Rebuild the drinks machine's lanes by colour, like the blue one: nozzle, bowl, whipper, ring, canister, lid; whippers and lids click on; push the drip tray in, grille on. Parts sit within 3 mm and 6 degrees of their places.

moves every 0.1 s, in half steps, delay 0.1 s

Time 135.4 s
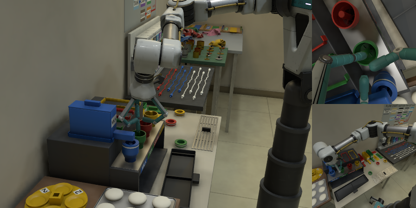C522 R490632521492597525528526408008t500500700i514508646m486508646e525543587

R504482499
R504476499
Rt500499500
hold
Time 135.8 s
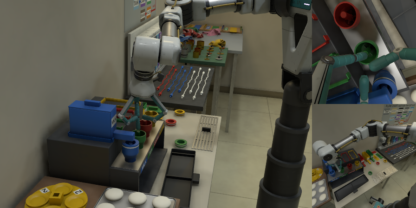C522 R490630521493597524528525407009t500501700i514508646m486508646e525542589

Rt500499499
hold
hold
R507498517
R511498539
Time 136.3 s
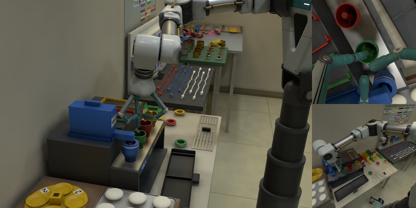C522 R490629521493597524528525407008t500500699i514508646m486508646e525541589

R517498566
R520498584
R524498591e499492592
R523500587e503492587
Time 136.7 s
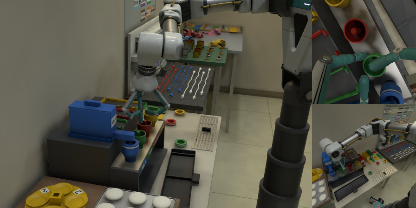C522 R493629534492597524528525407008t500500699i514508646m486508646e524540603

R518506564e504496562
R514516540
R507518517
R503516506
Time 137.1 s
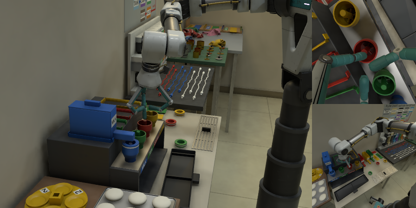C522 R495630543492597524528525407008t500500699i514508646m486508646e524540611

R502516500
R504518499
R504526499t500500501
R502532500
